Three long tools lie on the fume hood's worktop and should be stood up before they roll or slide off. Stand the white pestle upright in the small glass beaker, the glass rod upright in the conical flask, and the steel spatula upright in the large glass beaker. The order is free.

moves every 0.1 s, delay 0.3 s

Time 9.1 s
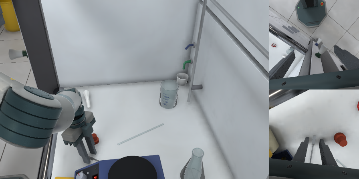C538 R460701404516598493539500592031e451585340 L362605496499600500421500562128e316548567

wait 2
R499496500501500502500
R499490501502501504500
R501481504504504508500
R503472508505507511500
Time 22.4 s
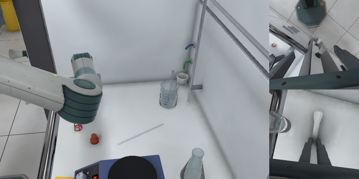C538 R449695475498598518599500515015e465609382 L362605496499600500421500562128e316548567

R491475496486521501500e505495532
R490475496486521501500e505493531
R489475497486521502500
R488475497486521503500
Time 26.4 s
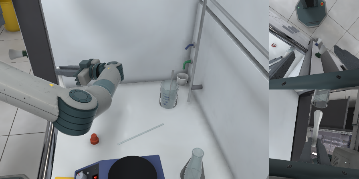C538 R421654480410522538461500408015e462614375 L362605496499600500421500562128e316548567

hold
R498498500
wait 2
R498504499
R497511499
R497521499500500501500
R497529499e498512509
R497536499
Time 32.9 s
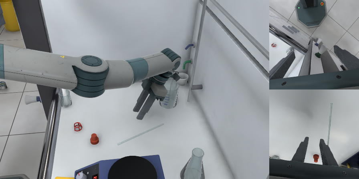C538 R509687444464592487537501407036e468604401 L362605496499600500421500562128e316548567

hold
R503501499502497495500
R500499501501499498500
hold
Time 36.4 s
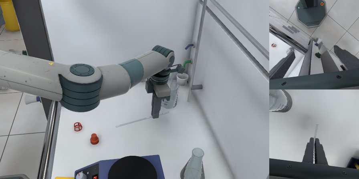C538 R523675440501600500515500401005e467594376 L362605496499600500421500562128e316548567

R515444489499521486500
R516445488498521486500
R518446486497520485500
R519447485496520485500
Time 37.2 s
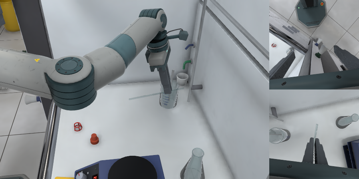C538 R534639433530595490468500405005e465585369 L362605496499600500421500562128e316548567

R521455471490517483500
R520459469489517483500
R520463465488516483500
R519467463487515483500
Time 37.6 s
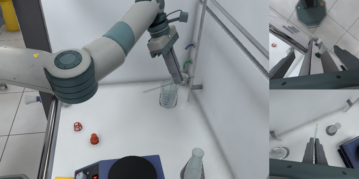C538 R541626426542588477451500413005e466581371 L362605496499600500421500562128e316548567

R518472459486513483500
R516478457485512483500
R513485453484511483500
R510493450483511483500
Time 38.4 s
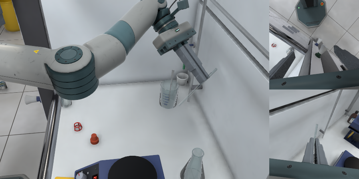C538 R553610399557555439427500432005e466582370 L362605496499600500421500562128e316548567

R495521473486504489500
R495517483490503492500
R496509492494502495500
R497504497
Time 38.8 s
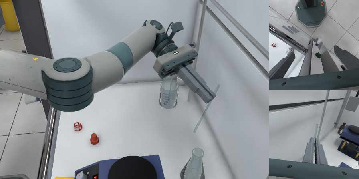C538 R554618383559529425421500438005e464586365 L362605496499600500421500562128e316548567

hold
hold
hold
R498504500
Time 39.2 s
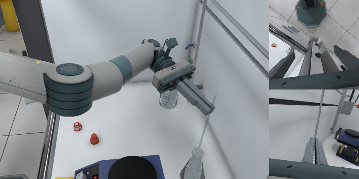C538 R553621381559523422420500440005e464588366 L362605496499600500421500562128e316548567

R498512500
R498522500
R498530500e503509510
R499538500e504510513
R498543500
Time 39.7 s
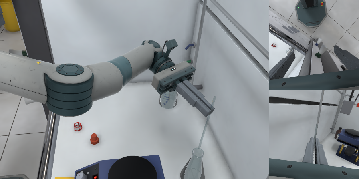C538 R553623381559523422420500440005e464589366 L362605496499600500421500562128e316548567

R498546500
R498547500
R498547500
R498546500
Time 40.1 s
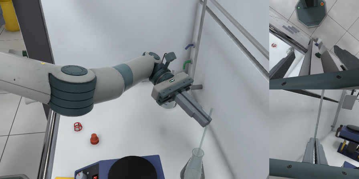C538 R553636381559522422420500440005e465593370 L362605496499600500421500562128e316548567

R498540500
R498532500e502513516
R498522500e503506515
R498513500e503502512
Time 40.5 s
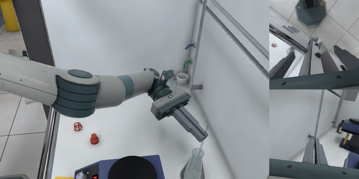C538 R553652382559522422420500440005e466599374 L362605496500600500421500562128e316548567

R498506500
hold
hold
hold
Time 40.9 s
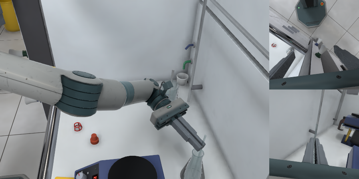C538 R553660382559523422420500440005e466600377 L362605496499600500421500562128e316548567

R498498500500500500521
hold
hold
hold
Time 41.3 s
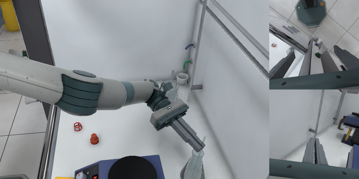C538 R553660382559523422420500440022e466600377 L362605496499600500421500562128e316548567

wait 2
R495495504
R491492509501501500500
R485487517501500501500e503491506
R480483523502500502500e503487505
R475480530505498504500e503484501
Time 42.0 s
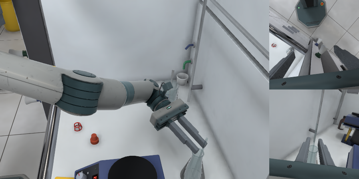C538 R552660382559523422420500440026e466600377 L362605496499600500421500562128e316548567

R471479535508498506500
R469479539511499508500
R469479540512501509500
R472481536511502509500
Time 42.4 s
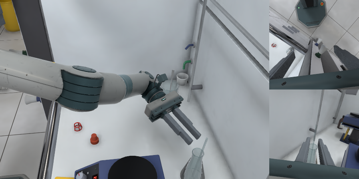C538 R546655390559527424421500439026e467595377 L362605496499600500421500562128e316548567

R476484530509502508500
R484489519506502505500
R491494509
hold
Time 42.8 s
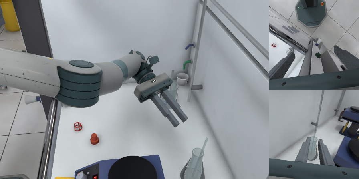C538 R537649403555542428421500439026e467591377 L362605496499600500421500562128e316548567

hold
hold
hold
hold
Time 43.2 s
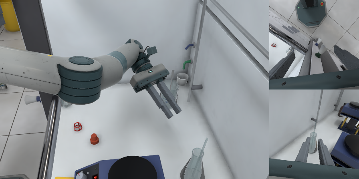C538 R534647406553547429420500440026e468591378 L362605496499600500421500562128e316548567

hold
hold
hold
hold
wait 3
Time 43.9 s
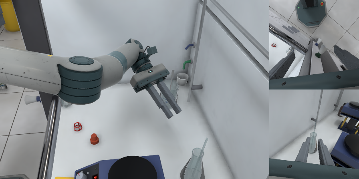C538 R534647406553547429420500440026e468591378 L362605496499600500421500562128e316548567

hold
hold
hold
hold
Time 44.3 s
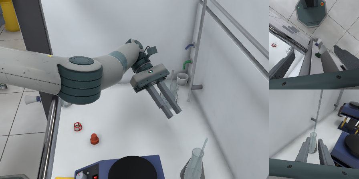C538 R534647406553547429420500440026e468591378 L362605496499600500421500562128e316548567

hold
hold
hold
hold
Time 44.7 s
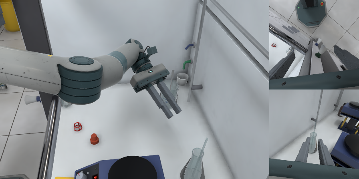C538 R534647406553547429420500440026e468591378 L362605496499600500421500562128e316548567

done
